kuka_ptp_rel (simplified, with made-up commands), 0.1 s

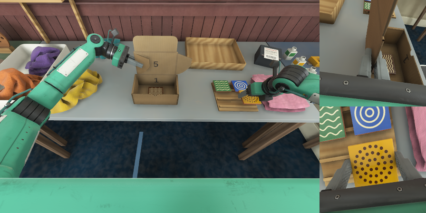R joints 71 77 -85 115 -118 61 -134, 563 -423 825, 43 0 -90, -1 -100 -1, 79. L joints 58 30 -51 69 119 -75 107, 694 90 904, -10 -91 -40, -99 11 1, 6. Torso joints 561. Base. Head 0 54. Camera 127 -2 1342, 59 0 -81, 0 -100 0

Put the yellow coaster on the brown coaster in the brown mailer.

R: PTP_REL {A1 0.49, A2 -2.66, A3 0.70, A4 0.97, A5 -0.75, A6 2.68, A7 2.93}
R: GRIP(71.3)
L: GRIP(0.0)
